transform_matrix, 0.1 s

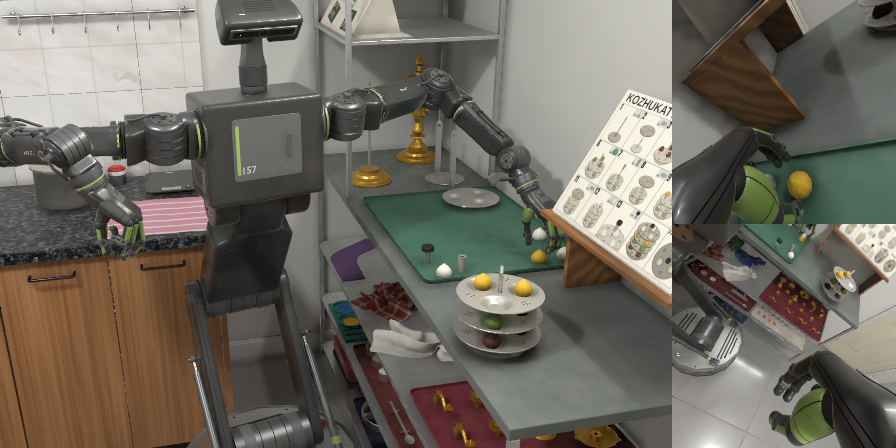R 277 -378 224, -7 -22 -97, 26 94 -23, 18, tips 15 31 124, 23 63 126, 6 63 125, -10 40 66, -21 39 60. L 301 631 52, 3 1 -100, -97 -24 -3, 48, tips 15 -15 124, 24 -78 125, 7 -78 125, -10 -40 66, -21 -39 60. Base. Camera 1650 -538 800, -84 38 -37, 42 91 -1
right matrix: -0.964 0.258 -0.067 0.277 0.267 0.939 -0.219 -0.378 0.006 -0.229 -0.973 0.224; gripper: 0.018; thumb: 0.015 0.031 0.124; index: 0.023 0.063 0.126; middle: 0.006 0.063 0.125; ring: -0.010 0.040 0.066; little: -0.021 0.039 0.060
left matrix: 0.240 -0.970 0.032 0.301 -0.971 -0.240 0.008 0.631 0.000 -0.033 -0.999 0.052; gripper: 0.048; thumb: 0.015 -0.015 0.124; index: 0.024 -0.078 0.125; middle: 0.007 -0.078 0.125; ring: -0.010 -0.040 0.066; little: -0.021 -0.039 0.060
base: 0.000 0.000 0.000

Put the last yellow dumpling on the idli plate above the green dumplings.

right matrix: -0.964 0.258 -0.068 0.278 0.267 0.939 -0.219 -0.378 0.008 -0.229 -0.973 0.224; gripper: 0.017; thumb: 0.015 0.032 0.124; ring: -0.010 0.041 0.066
left matrix: 0.242 -0.970 0.033 0.302 -0.970 -0.242 0.010 0.631 -0.001 -0.035 -0.999 0.032; gripper: 0.047; thumb: 0.015 -0.018 0.124; index: 0.024 -0.076 0.125; middle: 0.007 -0.076 0.125
